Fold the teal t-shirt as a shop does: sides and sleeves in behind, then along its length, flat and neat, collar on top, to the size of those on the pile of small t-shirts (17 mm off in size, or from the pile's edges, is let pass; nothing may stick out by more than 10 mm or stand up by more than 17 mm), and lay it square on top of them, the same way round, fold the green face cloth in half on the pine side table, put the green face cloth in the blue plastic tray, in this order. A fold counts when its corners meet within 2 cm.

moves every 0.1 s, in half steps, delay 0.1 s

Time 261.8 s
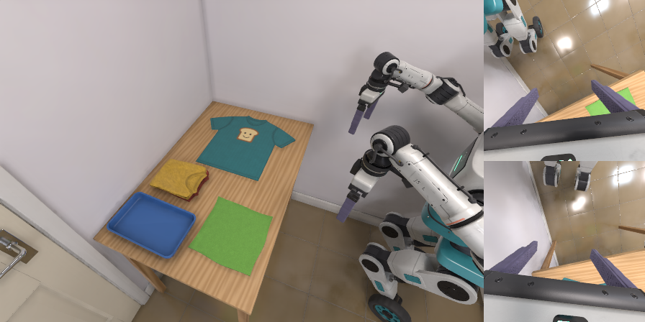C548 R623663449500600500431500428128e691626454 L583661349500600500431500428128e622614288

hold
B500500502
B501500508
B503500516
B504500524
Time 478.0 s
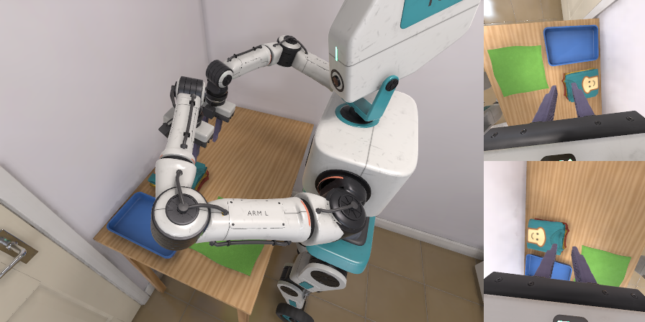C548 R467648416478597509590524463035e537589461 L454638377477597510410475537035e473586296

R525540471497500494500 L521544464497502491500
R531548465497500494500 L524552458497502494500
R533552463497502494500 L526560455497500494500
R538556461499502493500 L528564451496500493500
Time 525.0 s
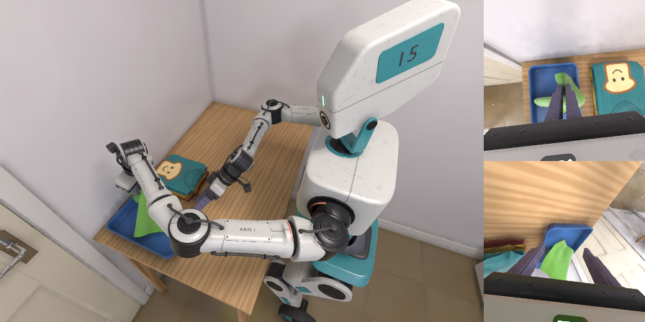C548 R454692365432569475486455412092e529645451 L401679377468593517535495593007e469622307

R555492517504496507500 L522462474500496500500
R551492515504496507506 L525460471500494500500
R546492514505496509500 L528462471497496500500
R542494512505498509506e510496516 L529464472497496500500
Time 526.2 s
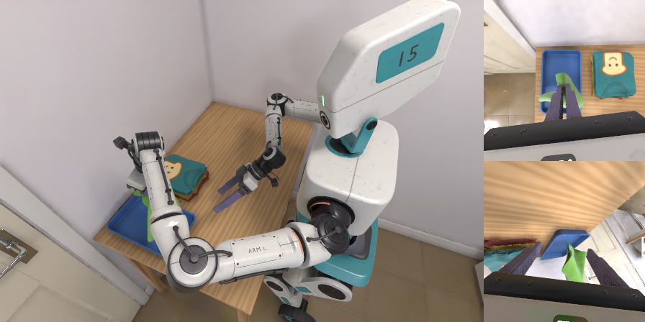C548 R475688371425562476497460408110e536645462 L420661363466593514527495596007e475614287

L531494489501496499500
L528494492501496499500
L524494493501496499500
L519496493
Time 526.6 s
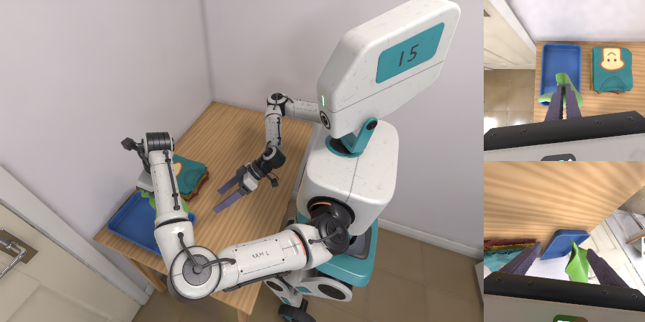C548 R475688371425562476497460408110e536645462 L427660360467593514524494597007e476613283

L510498496
hold
L500500500499498499500
hold
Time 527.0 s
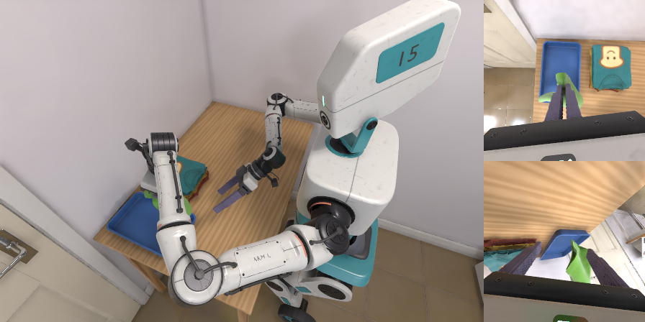C548 R475688371425562476497460408110e536645462 L429659359467593514523494597007e477613282

L500502500500500500500
hold
L500500500
hold
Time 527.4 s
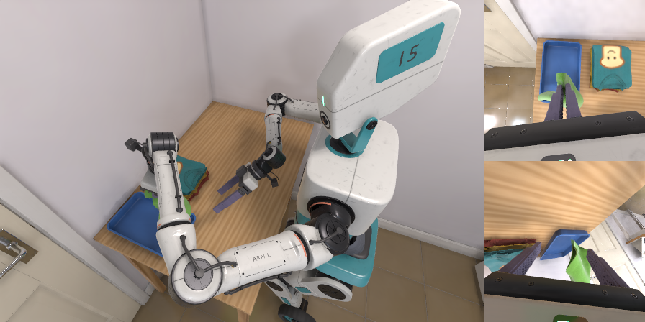C548 R475688371425562476497460408110e536645462 L429659359467593513522494597007e477613282

hold
hold
hold
hold
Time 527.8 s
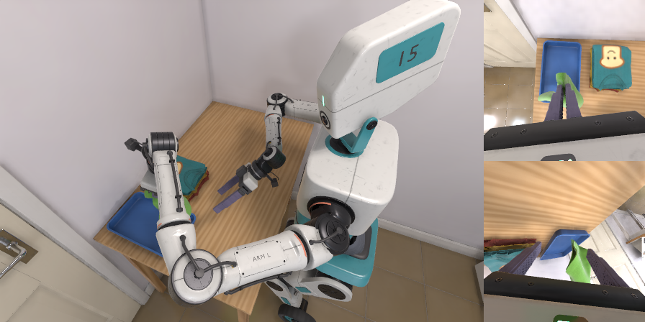C548 R475688371425562476497460408110e536645462 L429659359467593513522494597007e477613282

hold
hold
hold
hold
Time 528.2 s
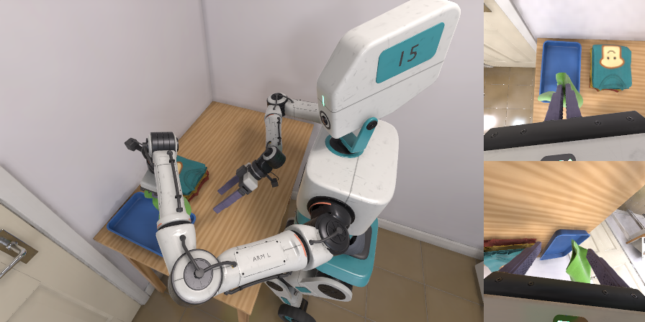C548 R475688371425562476497460408110e536645462 L429659359467593513523494597007e477613282

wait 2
L507502504503494500500
L511502509504488499500
L515502513504486499500
L519504517506486497500
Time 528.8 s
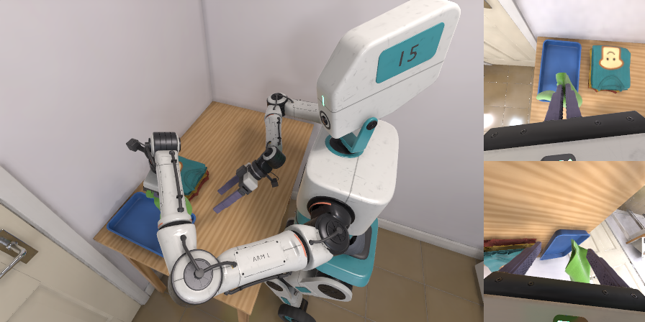C548 R475688371425562476497460408110e536645462 L430659360467593514520493598007e477613282

L522506517506486497500
L521506519506486497500
L517508517503486497500
L512510516503486497500
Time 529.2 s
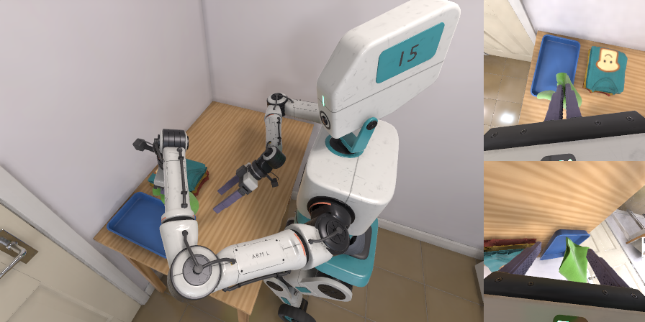C548 R475688371425562476497460408110e536645462 L435660364467593514508488599007e476613284

L507512513504490499500e498496507
L501514510503494500500
L496516510501496499500
L491520511501496499500
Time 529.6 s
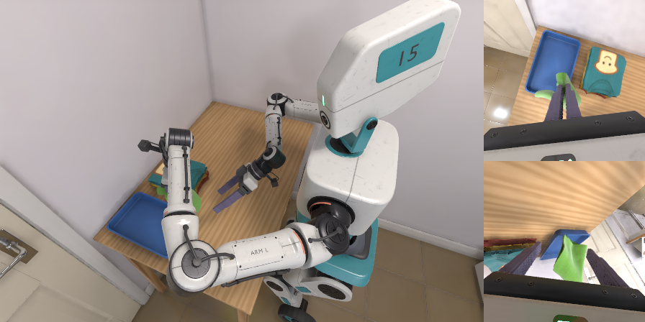C548 R475688371425562476497460408110e536645462 L437663367467593513500486599007e476613286

L483518508
L477512505500502500500
L473510504499504501500
L469510505
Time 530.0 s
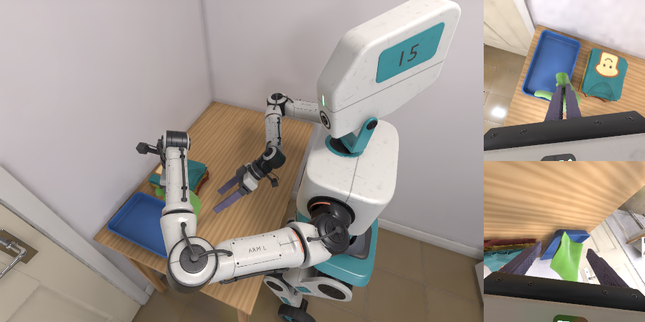C548 R475688371425562476497460408110e536645462 L433667369467593513499485599007e474614288

L467510503500502500500
L467510503500504500500
L469512502499504501500
L472514502499504501500
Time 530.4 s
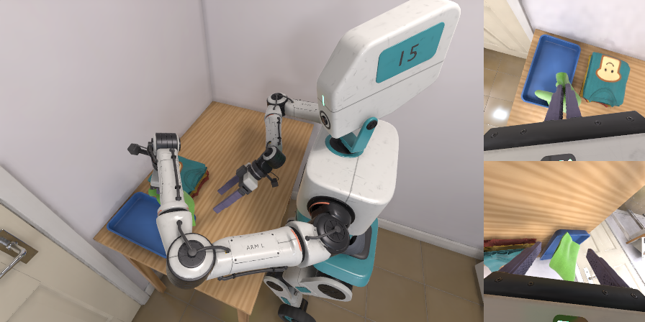C548 R475688371425562476497460408110e536645462 L426669370467594513501486599007e473616291

L473518504499504501500
L473520504499504501500
L472522502499504501500
L473520501500504503500
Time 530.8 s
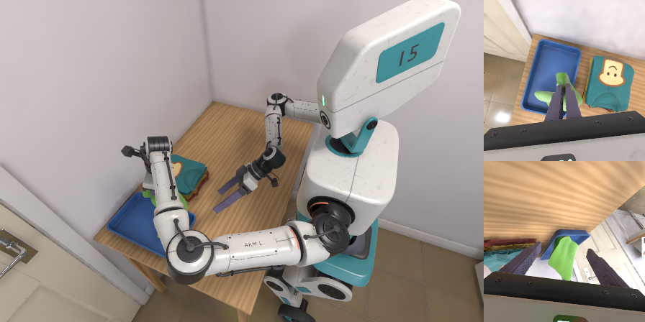C548 R475688371425562476497460408110e536645462 L420673370467594513504488599007e472618293

L474520502500504503500e498502507
L477520502499504501500
L479518504499504501500
L482518501499504501500
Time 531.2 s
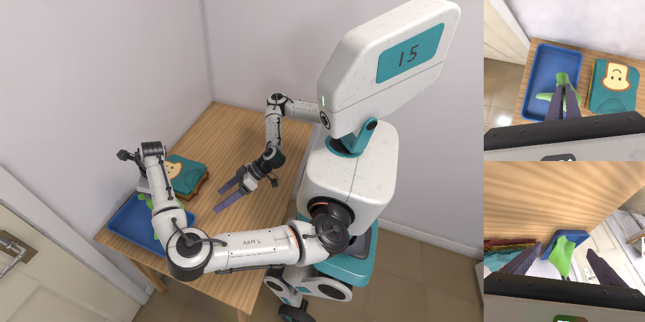C548 R475688371425562476497460408110e536645462 L414677371467593513507488599007e471619295

L483514500499504501500
L489508500499504501500
L494504500
hold
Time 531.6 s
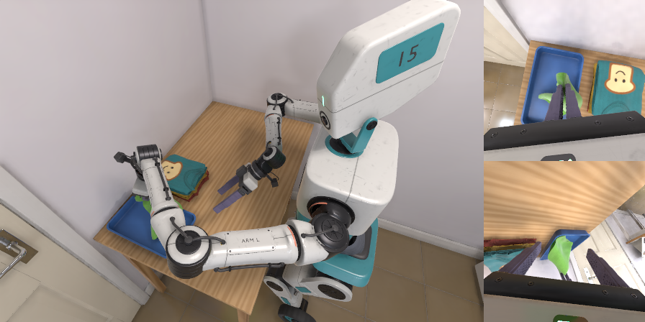C548 R475688371425562476497460408110e536645462 L411680371467593513510490599007e471621297

hold
hold
hold
hold
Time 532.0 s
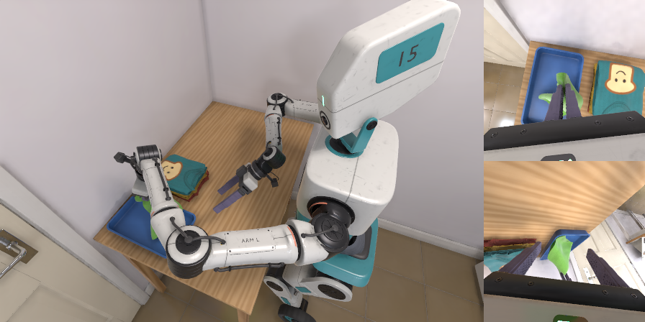C548 R475688371425562476497460408110e536645462 L411681371466593513511490599007e471621297

hold
hold
hold
hold
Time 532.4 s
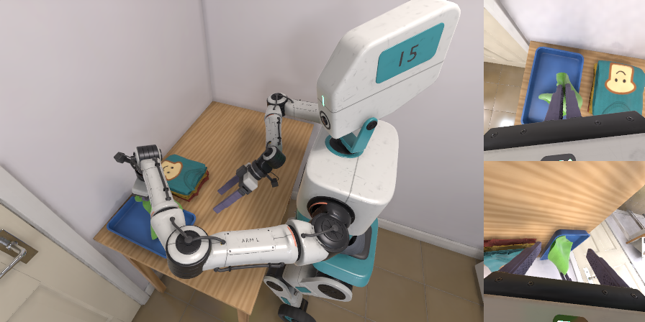C548 R475688371425562476497460408110e536645462 L411681371466593513511490599007e471621297

hold
L494504503500504500500
L489508505500508500500
L484512507501508499500
L481512507501508499500
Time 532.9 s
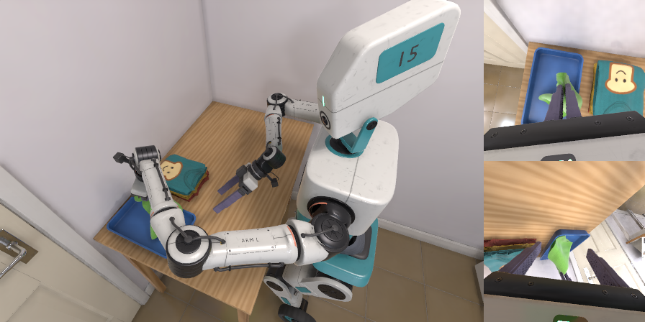C548 R475688371425562476497460408110e536645462 L409682371467593514514490599007e471622298

L479514507500508500500
L477516508501508501500
L477516508501508501500
L476516507501508501500
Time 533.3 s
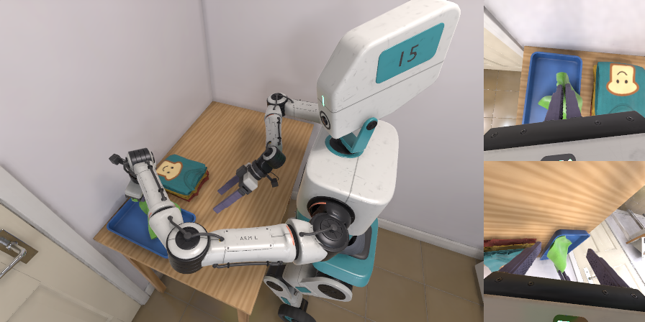C548 R475688371425562476497460408110e536645462 L405685373468593517519489597007e470624300

L477516505501508501500
L479514507501508501500
L483510505500508500500
L487508504500506500500
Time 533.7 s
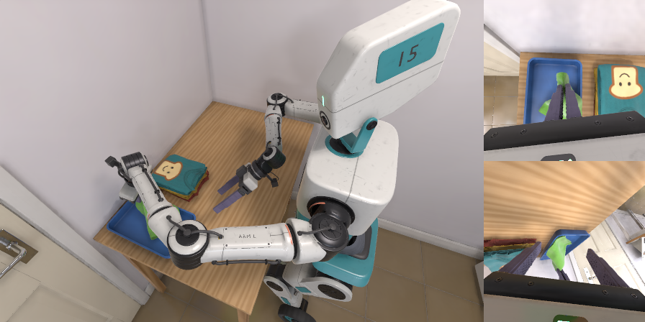C548 R475688371425562476497460408110e535645462 L400688374469593519525488596007e469627304

L493504504501504501500
hold
hold
hold
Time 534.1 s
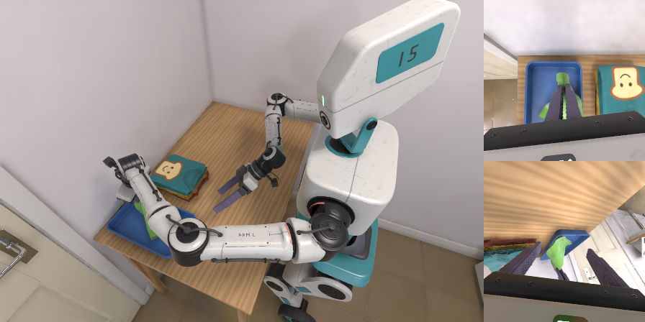C548 R475688371425562476497460408110e536645462 L398689375469593521528488595007e469628305

hold
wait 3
L498500510500506500500
L497498520499512501500
L495500527498514504500
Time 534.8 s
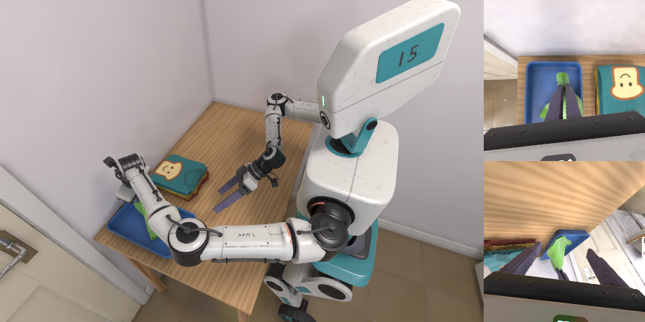C548 R475688371425562476497460408110e536645462 L398689375469593521529488595007e469628306

L495500530498514504500
L495498524498514504500
L497500517498514504500
L500514503500512503500
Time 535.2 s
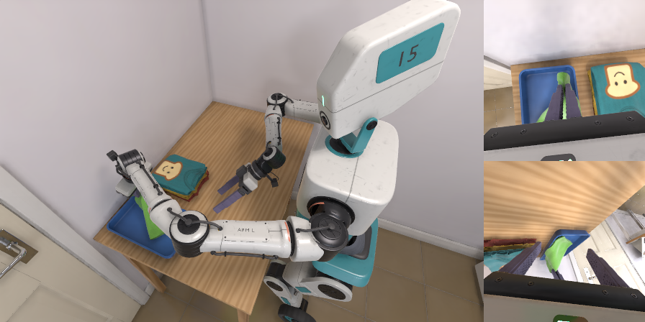C548 R475688371425562476497460408110e536645462 L397689382470592523540490591007e469628311

L502528493501510501500
L503526477e501508469
L506518466e501500463
L508510456
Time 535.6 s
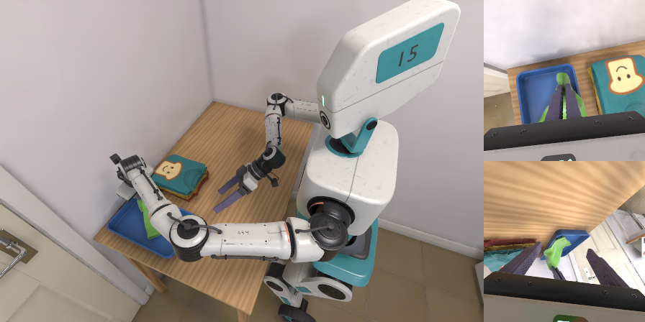C548 R475688371425562476497460408110e536645462 L397694380470592525546491588007e468631308

L508510451
L507508452
L507508461
L505504479
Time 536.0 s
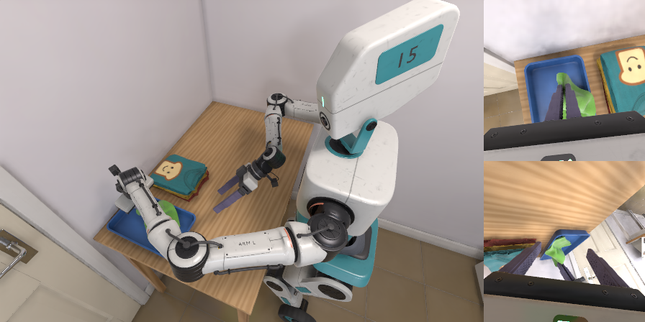C548 R475688371425562476497460408110e535645462 L399696370470592526546491588007e470631297

hold
L500500500
hold
hold
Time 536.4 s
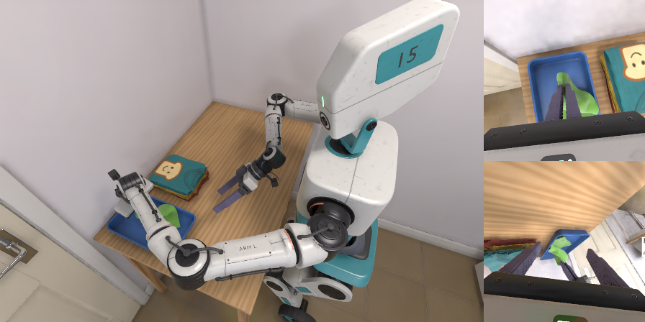C548 R475688371425562476497460408110e535645462 L399696367470592526546491588007e470631294

hold
L500500500
L496506493
L492510486
L491514481
L489516480500498500500
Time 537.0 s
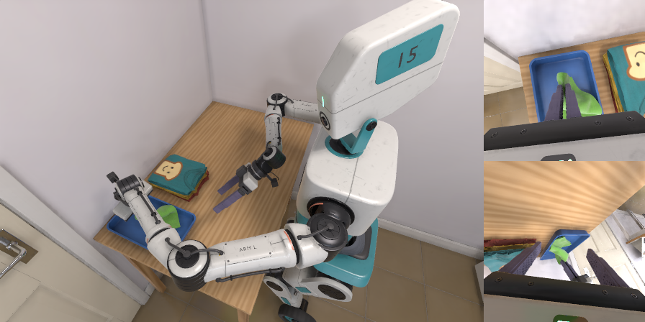C548 R475688371425562476497460408110e535645462 L398698365470592526546491588007e470632294

L489518480499498501500
L489518480499498501500
L488520484499498501500
L486520488499498501500
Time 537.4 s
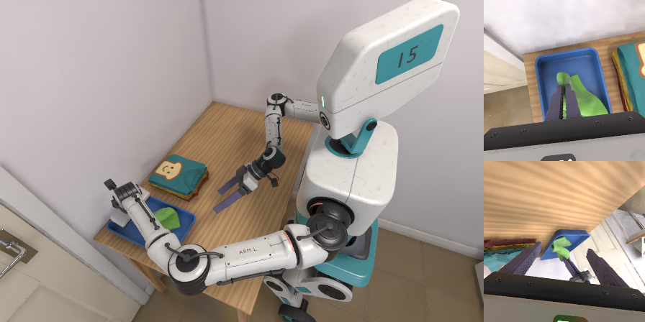C548 R475688371425562476497460408110e535645462 L396701361469592525545491589007e471634292

L485522493499498501500
L482522493499496501500
L483518494499496501500
L487514495497498503500
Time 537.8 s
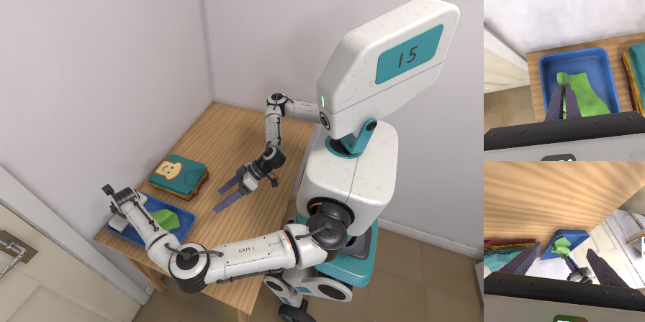C548 R475688371425562476497460408110e535645462 L392706359468592523543493590007e470636294

L494510497
L499504499
hold
hold
L499504501500498500500
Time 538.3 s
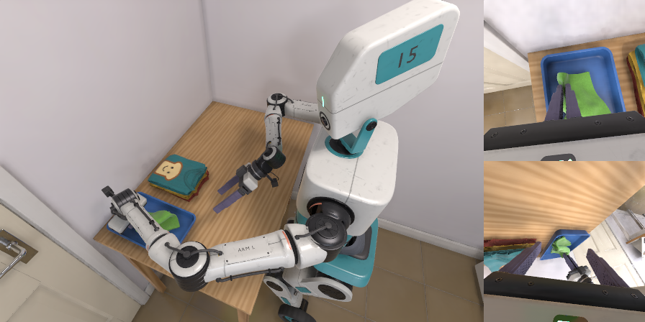C548 R475688371425562476497460408110e535645462 L391708359467592522543494590007e470637295

L496510504
L496516504500498500500e498502510
L494516503500496500500e500502508
L493514504e500504511
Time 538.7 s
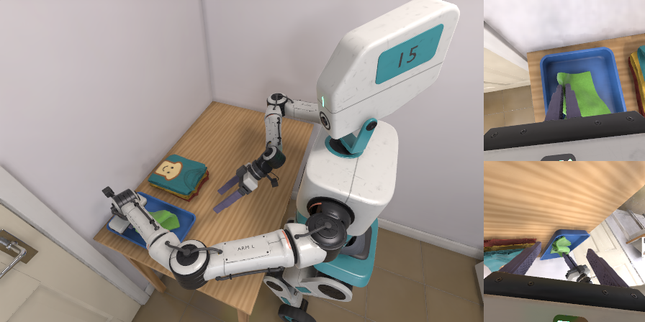C548 R475688371425562476497460408110e536645462 L390710359467592521541494591007e470638297

L491512505500498500500e497502517
L490508507500496500500e497504520
L488508508500496503500
L487506512
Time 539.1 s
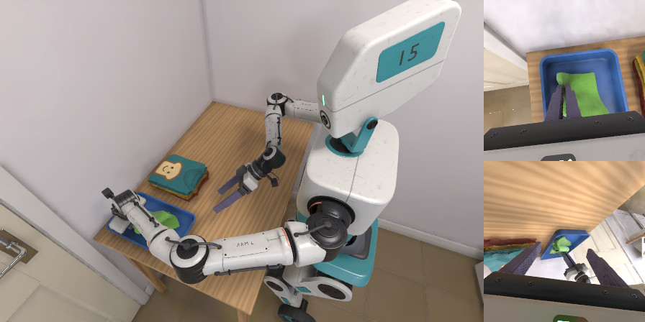C548 R475688371425562476497460408110e536645462 L388713360466592520539494592007e469638300

L484504510500498503500
L487502510500496500500
L488502508500496500500
hold
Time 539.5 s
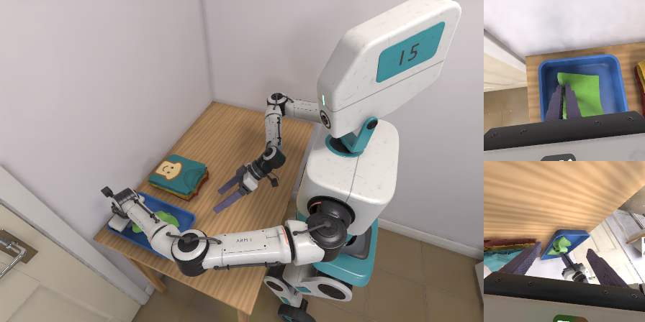C548 R475688371425562476497460408110e536645462 L386714362465591520537494593007e469640305

hold
L499500499
hold
hold
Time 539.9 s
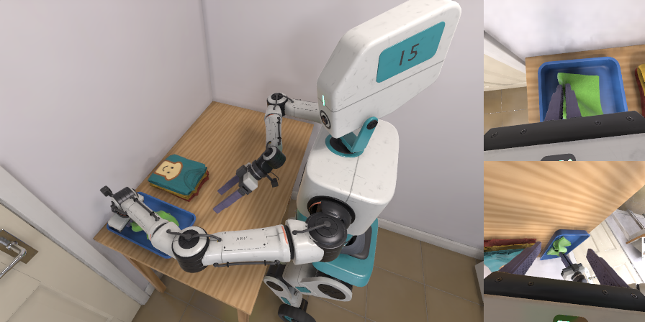C548 R475688371425562476497460408110e536645462 L385714363464591520536494593007e469640306

hold
hold
L500500500503494500500
L501500499504488499500
L501502499506486497500
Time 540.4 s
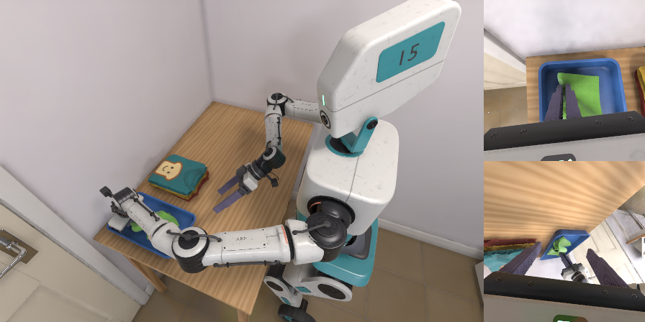C548 R475688371425562476497460408110e536645462 L385714363464591520534493594007e469640306

L501500499506486497503
L500500497503490497500
L499498496501496499513
L497498497500500500500
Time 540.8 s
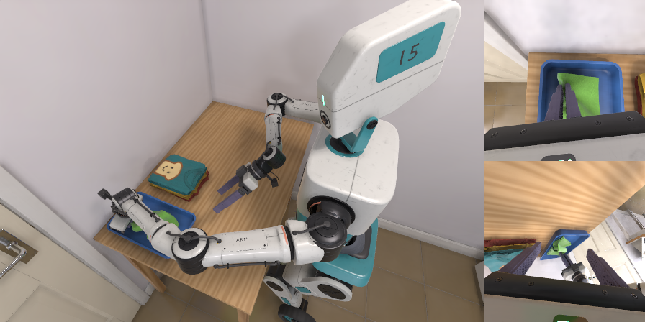C548 R475688371425562476497460408110e536645462 L385714363464591520525489596007e469640305

L499498496500500500523
L500498497500500500500
L499496496
L500486497499500499500
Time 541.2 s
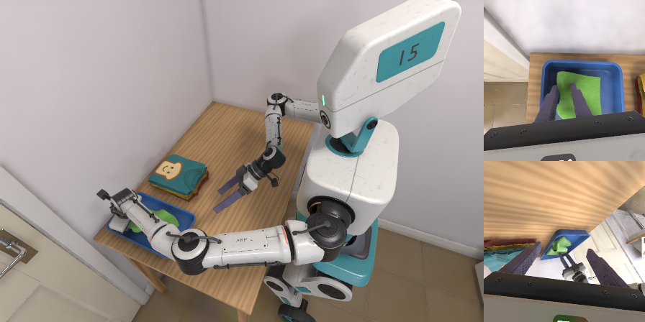C548 R475688371425562476497460408110e536645462 L385713362464591520525489596030e469640305

L503474497497500497500
L504464499497502497500
L506460497496500496500
L509464497496500496500
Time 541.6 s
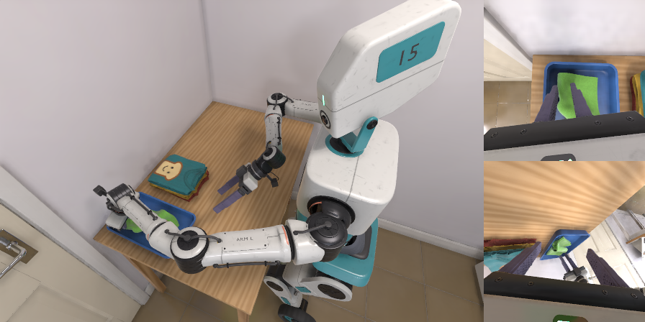C548 R475688371425562476497460408110e536645462 L385708361465592519526490596030e469638305

L510470499496500496497
L516480493495502491500
L524486493493502490494
L537488492492502488500e502482496
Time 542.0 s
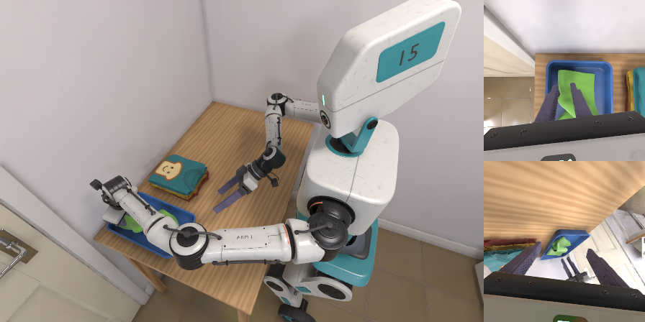C548 R475688371425562476497460408110e536645462 L388701360471594515526493596030e469634306

L547490488492502486491e500480492
L550492488492502486500
L551494490490502487497
L548498490490504487500
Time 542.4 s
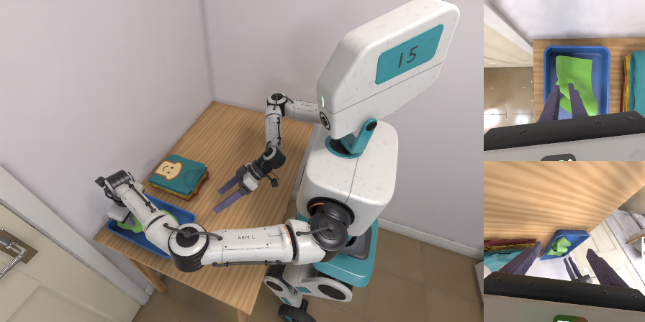C548 R475688371425562476497460408110e535645462 L398699358480597509527496596018e469631303

L541500491493502487500
L534506495495502489500
L527512496496500490497
L526522498496500490507
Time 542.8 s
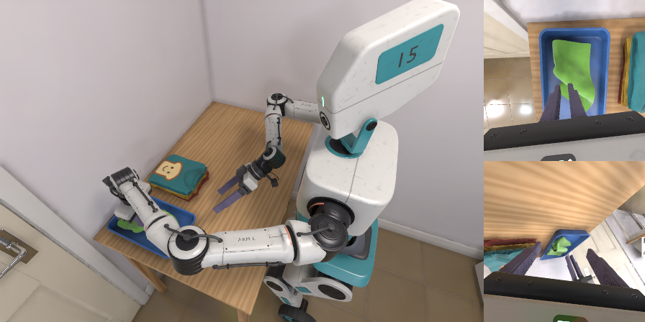C548 R475688371425562476497460408110e535645462 L406700356487599505528499596018e469630302

L523530498496500490500
L521536499496500490500
L518536499497500491497
L516530499497500491500
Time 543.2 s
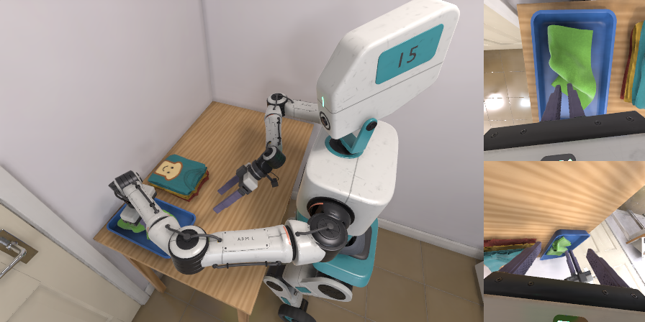C548 R475688371425562476497460408110e535645462 L412707356495600501528500596015e469633303

L513524499496500493500
L508512500
hold
hold
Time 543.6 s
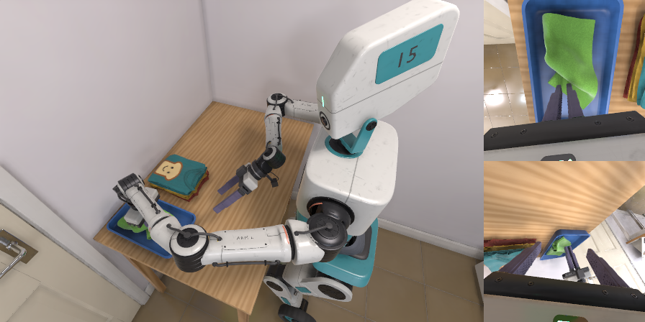C548 R475688371425562476497460408110e535645462 L414711356499600499528501596012e469635305

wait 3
L500506500
L500514500
L501520501e498500504
L501520501
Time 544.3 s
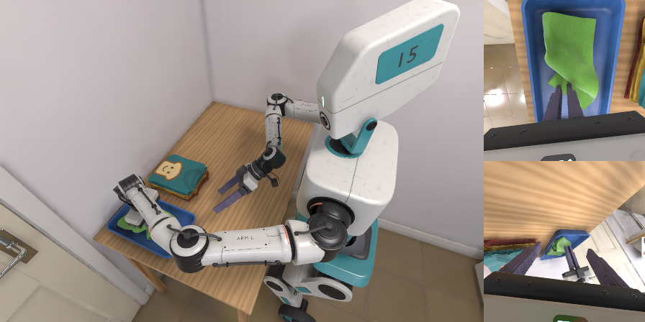C548 R475688371425562476497460408110e535645462 L414712356499600499528501596012e469636305

L501518501
L503516500
L500508500
hold
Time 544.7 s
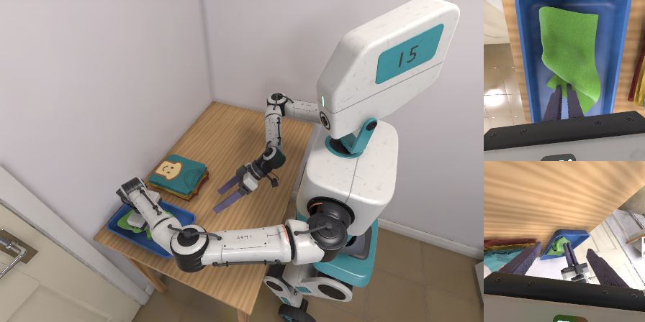C548 R475688371425562476497460408110e536645462 L414716356499600499528501596012e469636305

hold
hold
L506502497501492499500
L510502493501484499500
L513502490500480500500
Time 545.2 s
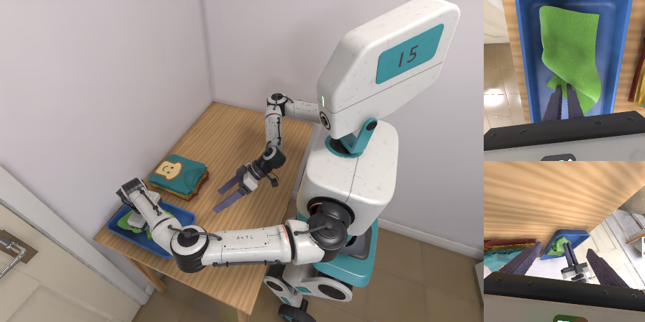C548 R475688371425562476497460408110e536645462 L415716356499600500526500597012e469637305

L513502488499480499500
L516502485499482499500
L517502486500482500500
L517502486500480500500
